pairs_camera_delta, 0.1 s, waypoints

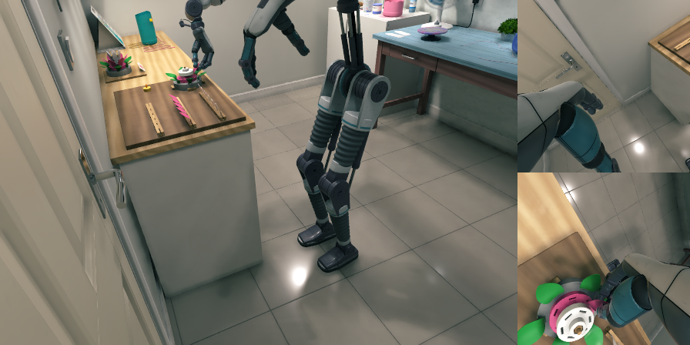R -293 -514 1682, -27 94 -20, 73 33 59, 0, tips 21 49 153, 34 67 154, 9 66 154. L 45 -255 820, 34 70 62, 85 -51 12, 119, tips 22 14 152, 30 -130 154, 6 -130 154. Base. Camera 1398, -7 -83 -56

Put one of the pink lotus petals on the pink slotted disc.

R: position x=+0 y=+1 z=+2 rotation rx=-0.4 ry=+0.1 rz=-0.1 grip=+1 thumb thumb_x=+1 thumb_y=+5 thumb_z=-1 index index_x=-1 index_y=-2 index_z=+0 middle middle_x=+0 middle_y=-3 middle_z=-1 | L: position x=+0 y=+0 z=+0 rotation rx=+0.0 ry=-0.4 rz=+0.6 | base forward=+0 left=+0 turn_left=+0.0
